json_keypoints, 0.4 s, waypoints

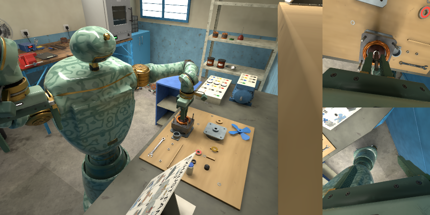R 318 -278 316, 0 0 -100, 0 -100 0, 110. L 359 318 104, 0 0 -100, 27 -96 0, 20. Base. Camera 778 -272 633, -59 59 -56, 69 72 3
{"right": {"points": [318.2, -277.7, 435.6, 317.9, -212.6, 315.6, 318.0, -342.6, 315.6]}, "left": {"points": [359.5, 317.7, 224.0, 364.6, 298.7, 103.9, 353.8, 336.7, 104.0]}, "base": [0.0, 0.0, 0.000]}

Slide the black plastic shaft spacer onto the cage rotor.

{"right": {"points": [318.3, -277.6, 435.6, 318.1, -212.6, 315.6, 318.2, -342.6, 315.6]}, "left": {"points": [360.2, 317.8, 262.3, 365.2, 298.8, 142.3, 354.4, 336.9, 142.3]}, "base": [0.1, 0.0, 0.000]}
